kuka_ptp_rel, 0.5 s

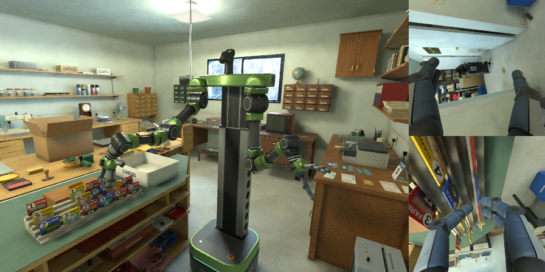R joints -5 56 41 -36 -84 -79, 832 -217 116, 32 9 -94, -2 100 9, 13, tips 0 -15 145, 12 14 147, -12 14 147. L joints 56 0 133 1 -101 -1, 369 637 196, 55 78 -31, -18 -25 -95, 126, tips 0 75 145, 12 -74 147, -12 -74 147. Torso joints 612. Base. Camera 1336 721 587, -80 -56 -22, -58 82 1

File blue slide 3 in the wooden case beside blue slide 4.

R: PTP_REL {A1 -0.40, A2 -0.62, A3 -2.93, A4 -0.36, A5 2.61, A6 2.45}
R: GRIP(11.7)
R: SET_thumb({thumb_x 0.0, thumb_y 1.5, thumb_z 0.5})
R: SET_index({index_x 0.0, index_y -2.6, index_z 0.0})
R: SET_middle({middle_x 0.0, middle_y -2.0, middle_z 0.0})
